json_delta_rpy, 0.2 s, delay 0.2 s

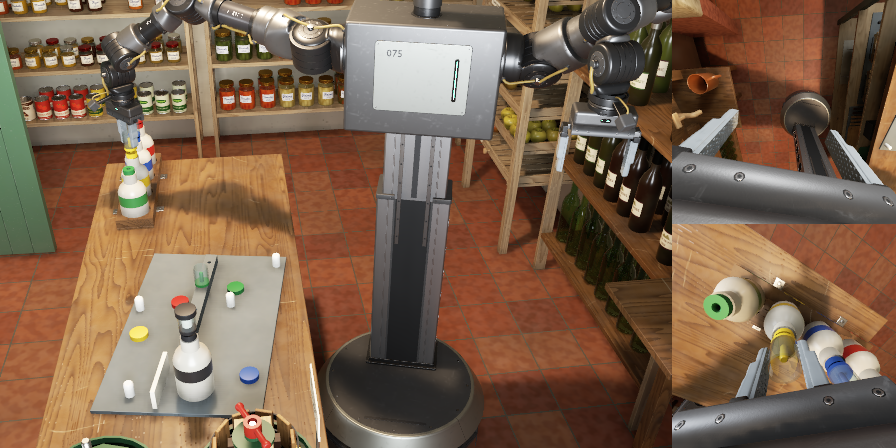R -70 -824 211, 0 0 -100, -52 -86 0, 35. L 430 343 504, 0 0 -100, 0 -100 0, 110. Base. Camera 1719 37 1187, -82 -12 -55, -15 99 1

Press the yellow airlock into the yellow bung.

{"right": {"position": {"x": -0.6, "y": 0.0, "z": -8.1}, "grip": 0.20}, "left": {"position": {"x": 0.7, "y": 5.1, "z": -3.0}, "rotation": {"roll": -0.2, "pitch": 0.1, "yaw": 0.0}}}
